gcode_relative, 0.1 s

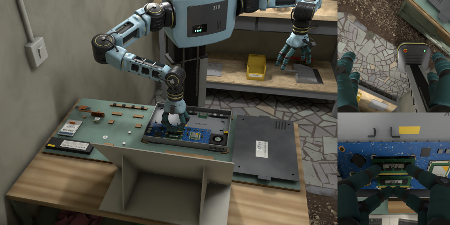R 438 -288 58, 11 -8 -99, 56 83 0, 36, tips 18 -27 131, 19 26 131, -19 6 126, -19 -8 126. L 415 269 219, 0 0 -100, 0 -100 0, 112, tips 19 66 131, 19 -66 131, -19 -66 131, -19 66 131. Base. Camera 1407 -665 925, -75 27 -60, 36 93 -3

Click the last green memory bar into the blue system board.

T1 G91 G1 X0.0 Y0.0 Z-2.5 A0.0 B0.0 C0.0 S21.6
